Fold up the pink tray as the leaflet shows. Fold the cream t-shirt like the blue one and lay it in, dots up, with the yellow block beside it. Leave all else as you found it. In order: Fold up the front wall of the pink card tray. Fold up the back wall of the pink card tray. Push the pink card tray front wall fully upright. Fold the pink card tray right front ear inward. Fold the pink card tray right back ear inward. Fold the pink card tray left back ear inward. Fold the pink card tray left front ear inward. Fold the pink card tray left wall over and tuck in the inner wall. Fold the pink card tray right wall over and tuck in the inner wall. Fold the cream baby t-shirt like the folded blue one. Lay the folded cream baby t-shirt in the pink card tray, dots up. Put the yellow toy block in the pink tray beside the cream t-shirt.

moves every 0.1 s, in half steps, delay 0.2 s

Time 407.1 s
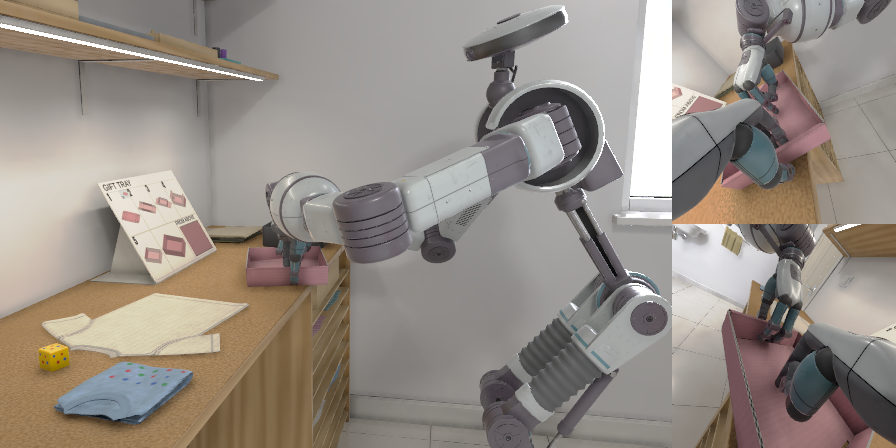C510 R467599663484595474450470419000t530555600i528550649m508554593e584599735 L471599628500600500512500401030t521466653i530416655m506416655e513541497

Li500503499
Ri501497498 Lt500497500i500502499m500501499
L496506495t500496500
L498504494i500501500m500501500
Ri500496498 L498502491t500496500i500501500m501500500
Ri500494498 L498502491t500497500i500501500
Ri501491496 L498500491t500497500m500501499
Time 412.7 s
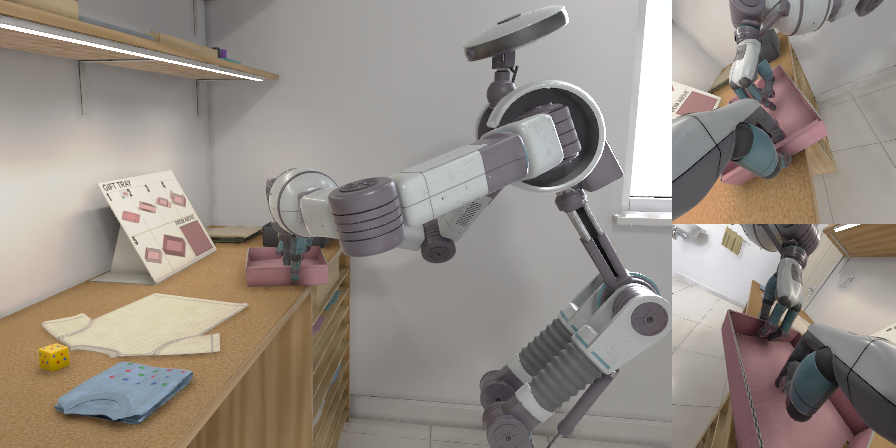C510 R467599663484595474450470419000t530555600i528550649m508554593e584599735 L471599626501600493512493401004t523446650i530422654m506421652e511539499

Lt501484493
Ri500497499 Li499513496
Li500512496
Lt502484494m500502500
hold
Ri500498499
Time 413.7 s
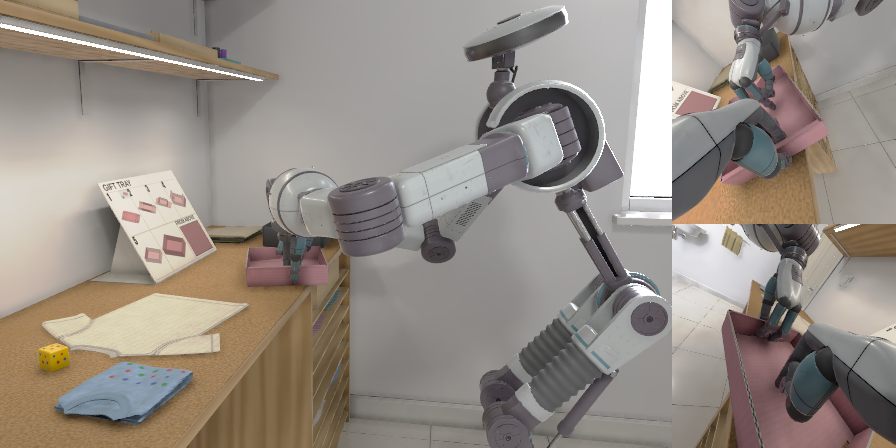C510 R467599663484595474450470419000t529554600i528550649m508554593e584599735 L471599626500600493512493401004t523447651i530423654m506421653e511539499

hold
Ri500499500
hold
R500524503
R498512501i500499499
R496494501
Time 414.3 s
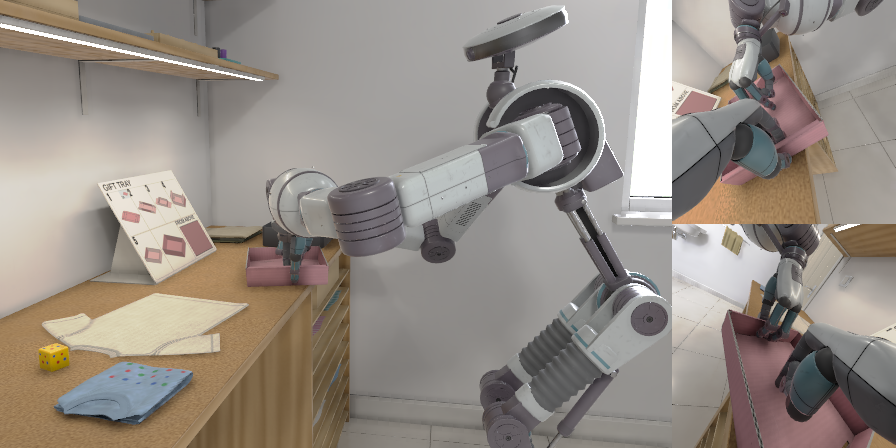C510 R467599663484595474450470419000t530555600i528550649m508554593e584599735 L471599626500600493512493401005t523447651i530423654m506421653e511539499

R490466503500496500500i500498499 Li499511497
R485438507500492500500i499504502
R475430510502486499500i498508504
R466434512503482497500i498509504
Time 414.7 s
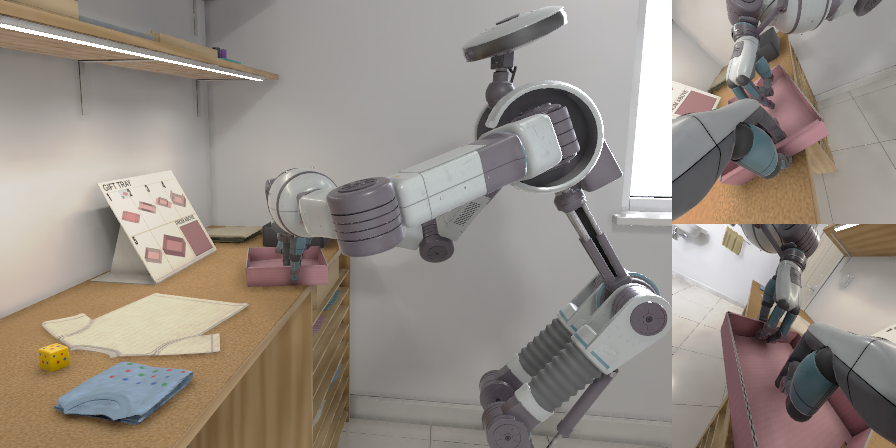C510 R466595663485596474452470418000t530555600i528550649m508554593e580596736 L471599626501600493512493401005t523447651i530423654m506422653e511539499

R468448511502484499500
R476462509502488499500
R488482505
hold
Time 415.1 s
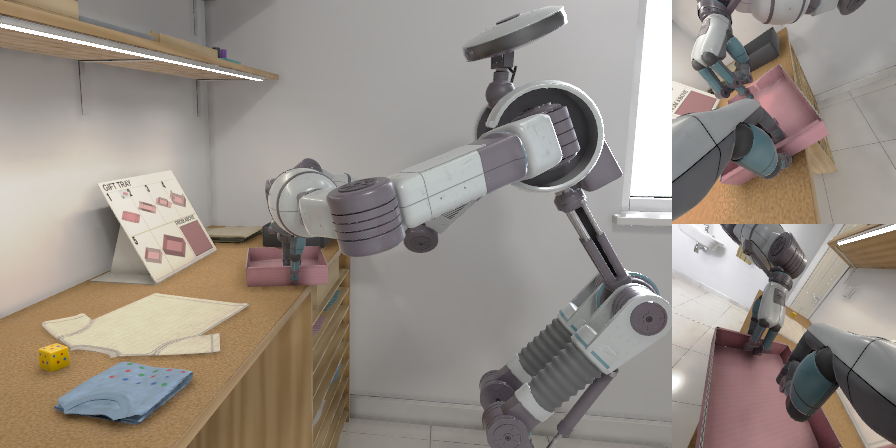C510 R461583665488596475460472413000t530555600i526559653m508554593e569589737 L471599626501600493512493401005t523447651i529423654m506422653e511539499

hold
hold
Ri500501500
Rt500500510i499511503m500500505
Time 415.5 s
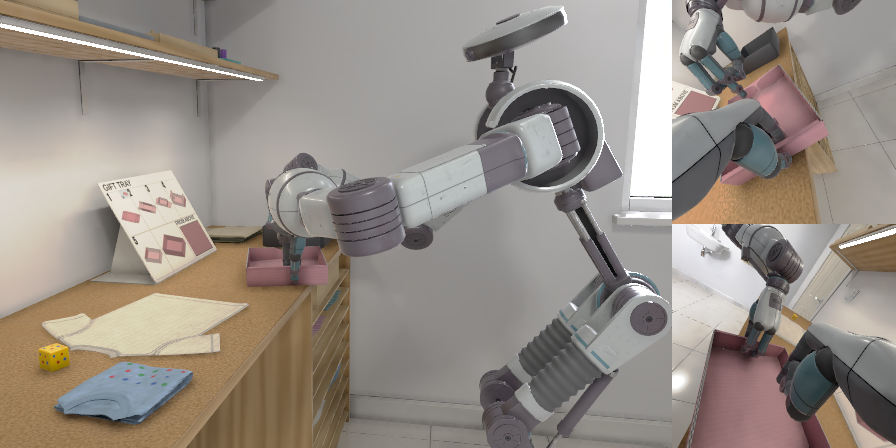C510 R460580665489596475462472412000t530555600i526560653m508554593e567588737 L471599626501600493512493401005t523447651i529423654m506422653e511539499

Rt498491533i499533506m499506527
Rt494463551i500555503m497535552
Rt492435542i503554498m497565554
Rt494440521i505535496m499562534
Rt498465502i504520495m501545510 Lt501483493i500510497
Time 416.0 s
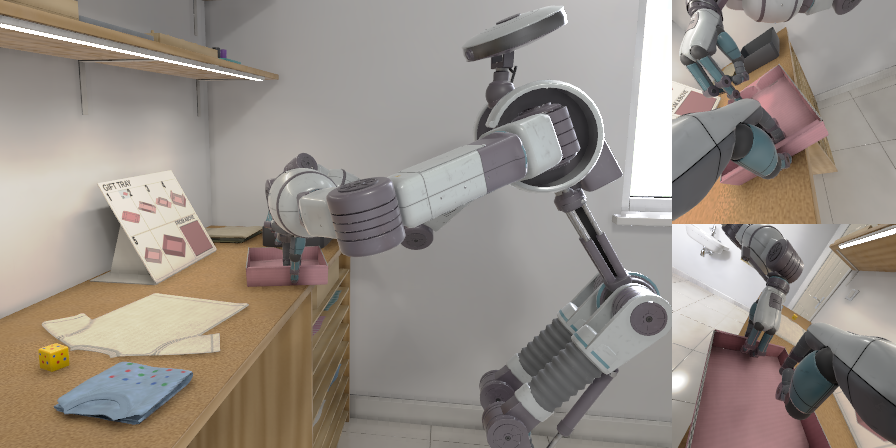C510 R460580665489596475462472412027t526537642i525601659m506570634e567588737 L471599626501600493512493401005t523447651i529423654m506422653e511539499

Rt500487498m501521500
Rt500495499
hold
Rt500502501i501503499m499500500
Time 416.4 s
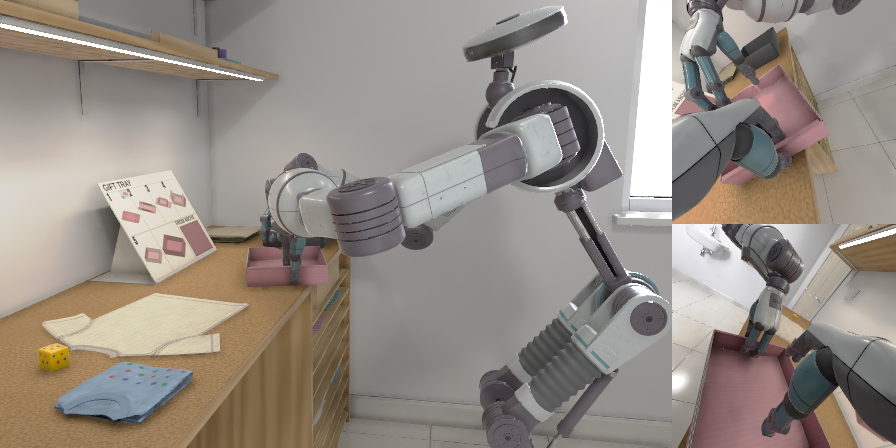C510 R460580665489596475462472412118t522488652i529625655m506628655e567588737 L471599626501600493512493401005t523447651i530423654m506422653e511539499

R495502494500496500500t500507502i501499500m500496500
R490502485500492500500t500504501i501498500m500495500
R485502469502488499500t500505501i500499499m500495500
R479502455502484499500t500504500i500503498m500495500
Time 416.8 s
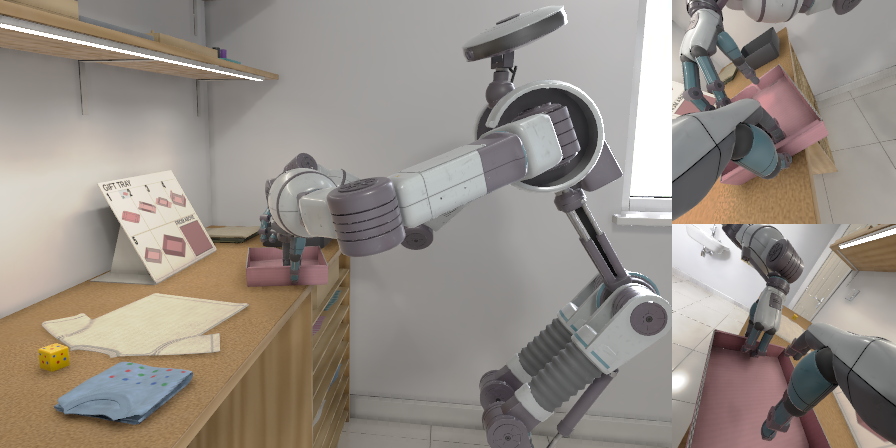C510 R460580665489596475463472411117t522489653i530624655m506629654e566588736 L471599626501600493512493401005t523447651i530423654m506422653e511539499

R474502449502482499500t499505500i500505498m500495500
R475504448503482500500i500505498m500495500
R475502448503482500500t500504499i500510497m500495500
R477500447502480499500t500504500m500495500
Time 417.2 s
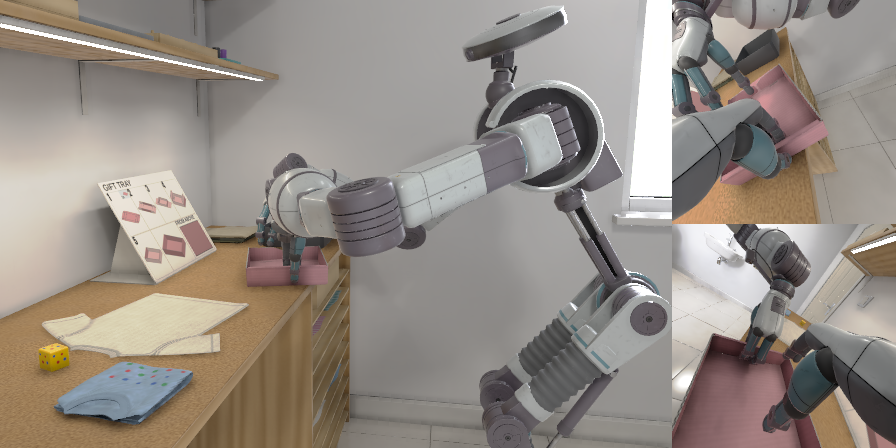C510 R456580655493597475474474407103t521496654i530618657m506622654e555585729 L471599626501600493512493401005t523447651i530423654m506422653e511539499

R480502447502482499500t500504500m500495500
R487506446500486500500t500506500m500495500
R493508444500488500500m500495500
R494508443500488500500t500505500m500495500
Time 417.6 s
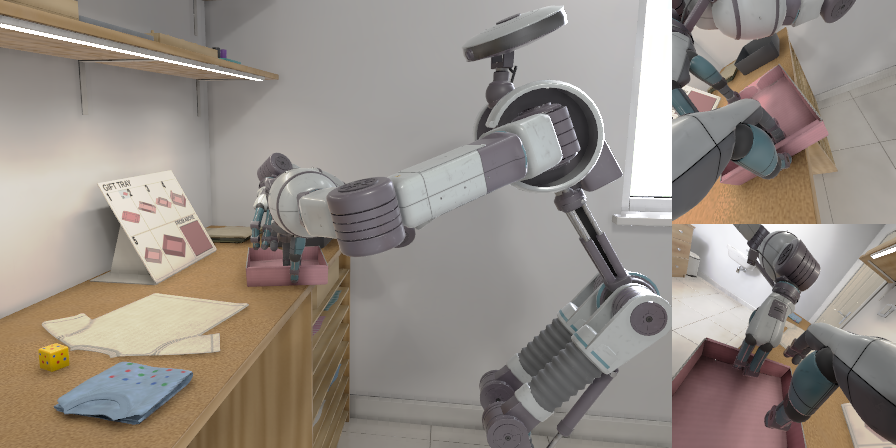C510 R453580645497597475486475404099t521500653i530623655m506616654e548583722 L471599626501600493512493401005t523447651i530423654m506422653e511539499

R493506444500490500500t500505500m500495500
R493506444500490500500t500505500m500495500
R493506451500490500500m500495500
R495506463500492500500t500504500m500495500
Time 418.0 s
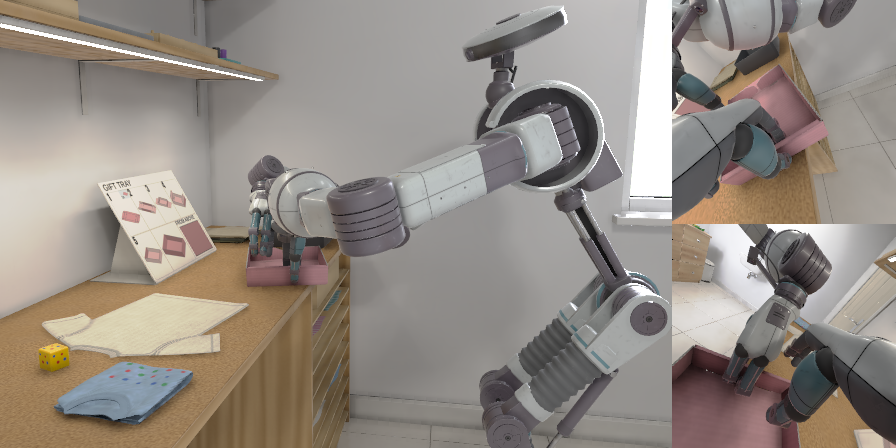C510 R452581633499597475494475403091t522506653i530624655m506610654e543582715 L471599626501600493512493401005t523447651i530423654m506422653e511539499

R498504478t500504500m500495500
R498502491500498500500m500495500
Rt500503500m500495500
Rt500503500m500495500 Lt502482492
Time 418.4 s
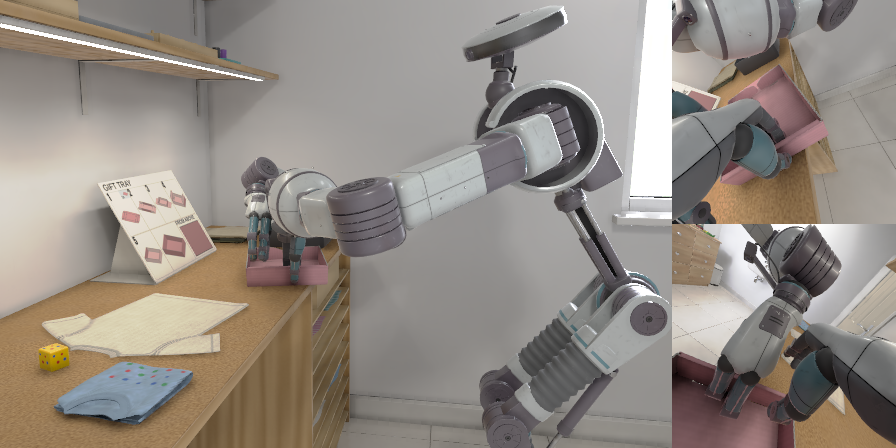C510 R451582625500597476500476403082t522511653i530624655m506604654e539581709 L471599626501600493512493401005t523447651i530423654m506422653e511539499

Rt500503500m500495500
Rt500503500m500495500
Rt500503500m500495500
Rm500495500
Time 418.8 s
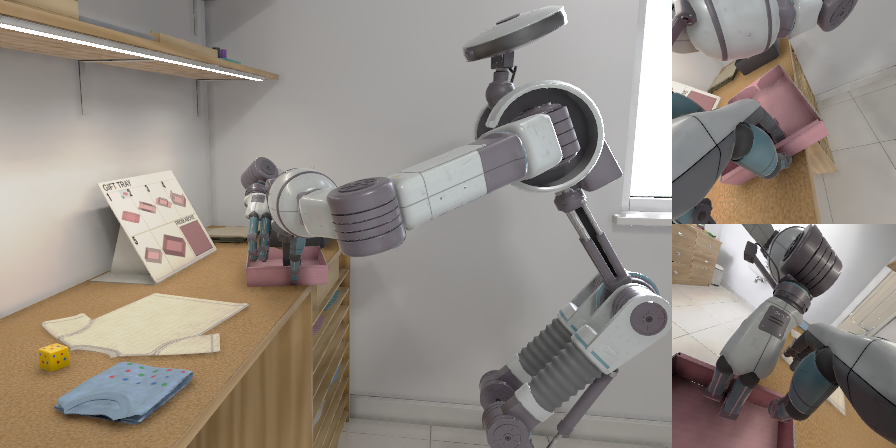C510 R451582624500597476500476403075t522515653i530624655m506598654e539581709 L471599626501600493512493401004t523447651i530423654m506421653e511539499

Rt500503500m500495500
Rm500495500
Rt500502500m500495500
Rt500502500m500495500
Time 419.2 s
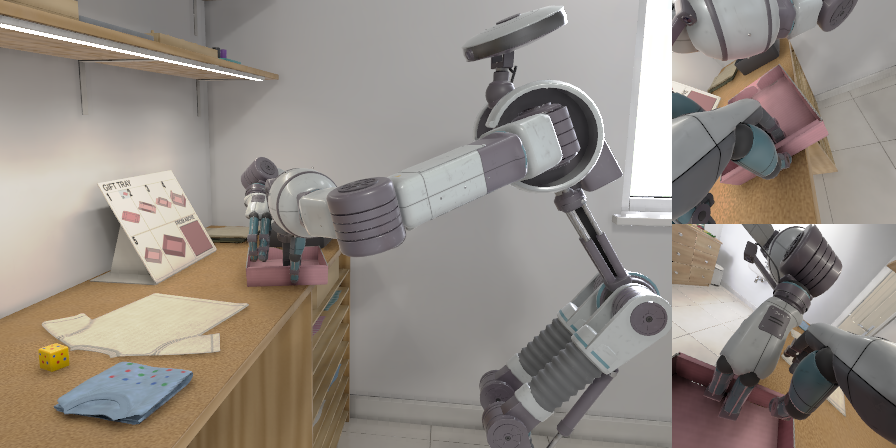C510 R451582624500597476500476403069t522518653i530624655m506591654e539581709 L471599626501600493512493401004t523447651i530423654m506422653e511539499

Rt500502500m500495500
Rt500502500m500495500
Rt500502500m500495500
Rt500502500m500495500
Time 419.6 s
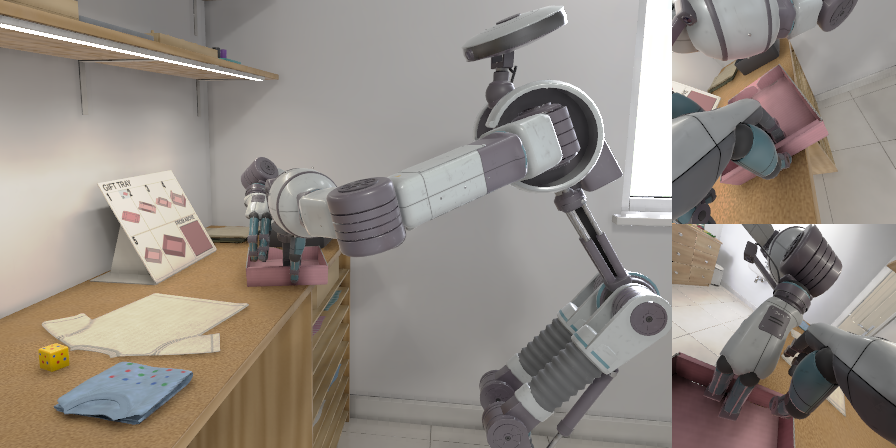C510 R451582624500597476500476403065t522520653i530624655m506586654e539581709 L471599626501600493512493401004t523447651i530423654m506421653e511539499

Rt500502500m500495500
Rt500502500m500495500
Rt500503500m500495500
Rm500495500
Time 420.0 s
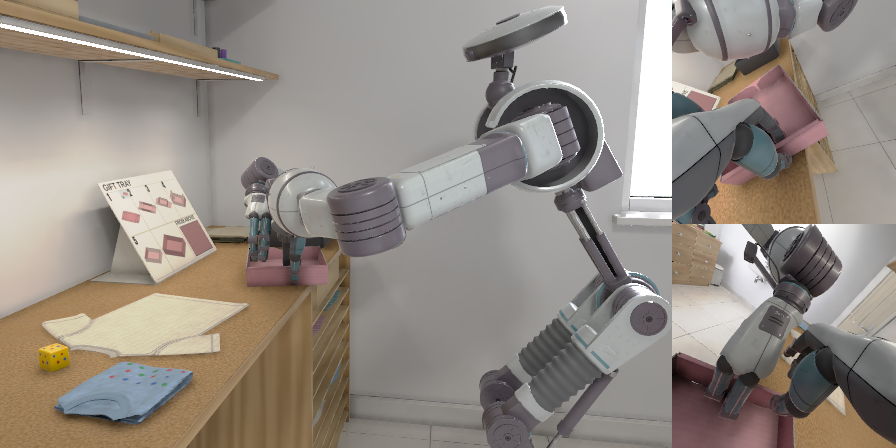C510 R451582624500597476500476403060t522522653i530624655m506580654e539581709 L471599626501600493512493401004t523447651i530423654m506421653e511539499

Rt500503500m500495500
Rm500495500
Rt500503500m500495500
Rm500495500
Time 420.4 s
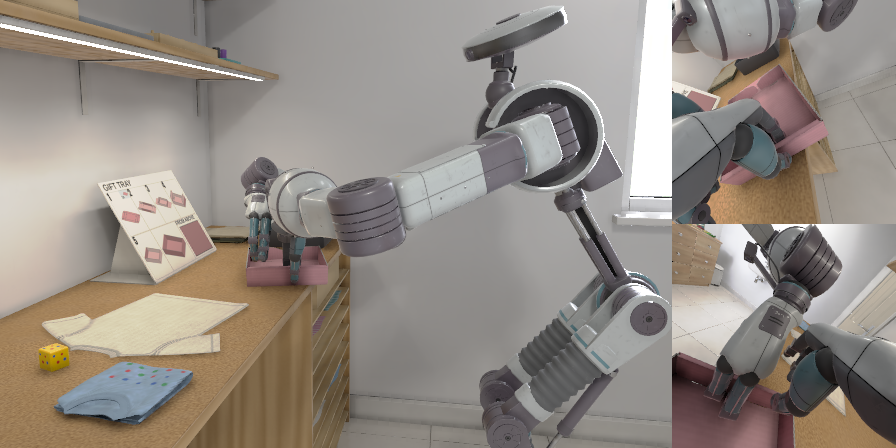C510 R451582624500597476500476403053t522525653i530624655m506573655e539581709 L471599626501600493512493401004t523447651i530423654m506421653e511539499

Rt500503500m500495500
Rt500503500m500495500
hold
Rt500503500
